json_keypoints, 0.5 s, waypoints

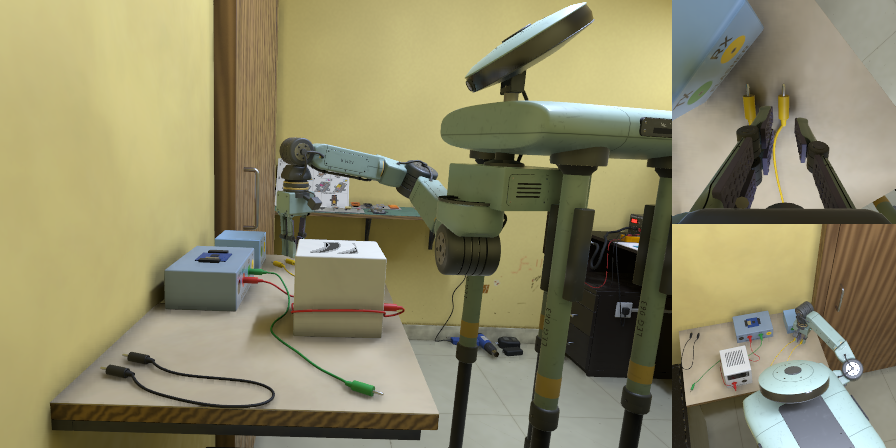R 535 -293 44, 0 0 -100, -87 -49 0, 23. Base. Camera 747 804 307, -28 -95 -17, -96 27 4
{"arm": {"points": [535.1, -292.6, 164.0, 553.2, -282.5, 43.9, 515.9, -303.3, 44.1]}, "base": [0.0, 0.0, 0.000]}

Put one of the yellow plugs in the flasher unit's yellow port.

{"arm": {"points": [535.2, -294.6, 137.5, 553.4, -284.6, 17.4, 516.3, -305.2, 17.6]}, "base": [0.1, -0.1, 0.000]}
